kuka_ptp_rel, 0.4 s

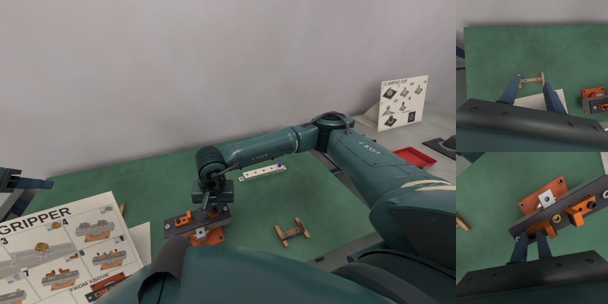R joints 78 27 -95 117 -105 85 -73, 341 -53 968, 0 1 -100, 27 96 1, 19. L joints 109 85 -107 114 -94 62 13, 467 376 1104, 47 -15 -87, -30 -95 1, 48. Torso joints 493. Base. Head -17 43. Camera 109 -24 1426, 70 -22 -68, -29 -96 0

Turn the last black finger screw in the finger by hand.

R: PTP_REL {A1 3.22, A2 -0.63, A3 -3.39, A4 0.01, A5 1.52, A6 -2.59, A7 -45.57}
